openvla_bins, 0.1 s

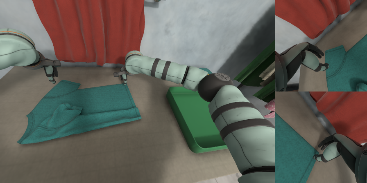R -77 -59 620, -13 70 70, -33 -70 64, 27, tips 13 20 105, 18 59 105, 3 59 105. L -361 -59 475, -13 70 70, 33 70 -64, 30, tips 13 -18 104, 18 -60 105, 4 -61 105. Base. Head -21 24. Camera 1160, 13 -70 -70

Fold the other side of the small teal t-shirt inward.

128 128 128 128 128 128 85 128 128 128 128 128 128 128 128 128 125 125 133 128 128 128 95 128 128 128 128 128 128 128 128 128 128 128 128 128 128
